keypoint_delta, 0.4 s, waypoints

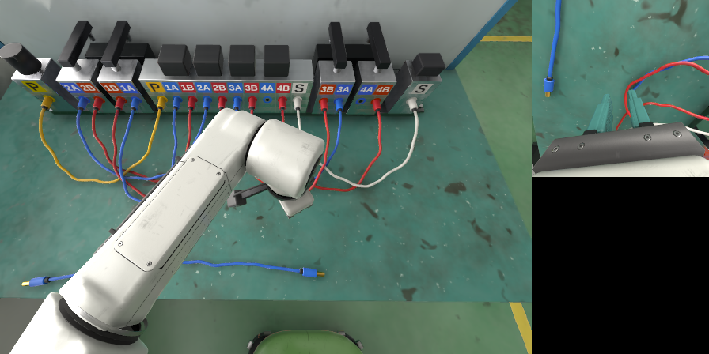R 46 460 143, 9 99 8, -48 -3 88, 30. Base. Head 0 67. Camera 542, 0 92 39, 100 0 0

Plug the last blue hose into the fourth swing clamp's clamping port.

R533517391486498474534500486 B500500500
